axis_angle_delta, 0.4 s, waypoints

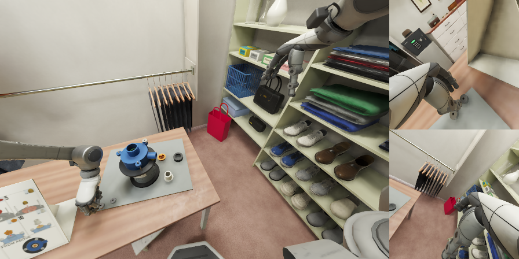R 499 -323 528, 0 0 -100, 100 0 0, 104, tips 9 -10 133, 25 112 135, 7 113 135, -11 113 131. L 398 394 68, 0 0 -100, 100 -10 0, 28, tips 15 -29 134, 25 -73 135, 7 -73 136, -11 -43 71. Base. Camera 138 -11 699, 73 -10 -68, -13 -99 0

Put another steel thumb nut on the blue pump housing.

right position: 0.1 0.0 0.0; rotation: 0.37 -0.93 0.09 0.1
left position: 0.2 0.5 -4.1; rotation: -0.07 -0.96 -0.25 0.1; gripper: 3.4; thumb: 0.0 0.3 0.0; index: 0.0 -0.3 0.0; middle: 0.0 -0.3 0.0; ring: 0.0 0.0 0.0
base: 0.0 0.0 0.0
